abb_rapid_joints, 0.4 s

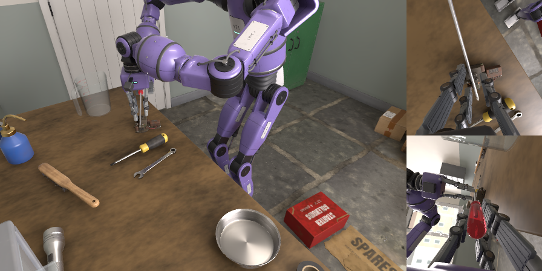R joints 38 80 -74 106 38 45 -78, 432 -169 52, 46 89 -6, -2 -5 -100, 18. L joints 76 39 -56 98 -111 97 132, 530 14 65, -1 -1 -100, -90 45 1, 24. Torso joints 500. Camera 844 865 612, -46 -65 -60, -82 57 0
T_ROB_R: MoveAbsJ [38.3,80.5,-74.0,106.3,38.4,45.3,-78.0], vmax, fine, tool0;
T_ROB_R: g_MoveTo 18.2;
T_ROB_L: MoveAbsJ [76.3,38.5,-56.0,97.6,-110.8,97.4,132.4], vmax, fine, tool0;
T_ROB_L: g_MoveTo 24.4;
Set_torso [500.1];

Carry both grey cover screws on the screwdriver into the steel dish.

T_ROB_R: MoveAbsJ [37.4,80.1,-73.7,106.2,38.8,45.4,-78.9], vmax, fine, tool0;
T_ROB_R: g_MoveTo 0.0;
T_ROB_L: MoveAbsJ [75.5,38.1,-56.7,96.9,-111.9,96.3,131.9], vmax, fine, tool0;
